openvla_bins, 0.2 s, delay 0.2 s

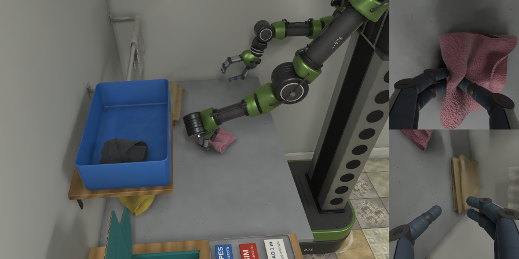R 150 -247 1467, -80 52 31, -60 -60 -52, 40, tips 0 -29 146, 12 28 147, -12 28 147. L 66 54 1370, 10 55 83, 59 -71 39, 11, tips 0 13 142, 12 -16 145, -12 -16 145. Base. Camera 1001, -3 -73 -68

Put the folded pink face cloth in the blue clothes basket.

128 128 128 128 128 128 80 128 128 128 128 128 128 128 128 128 129 127 129 128 128 128 0 128 123 125 128 132 127 128 132 126 128 128 128
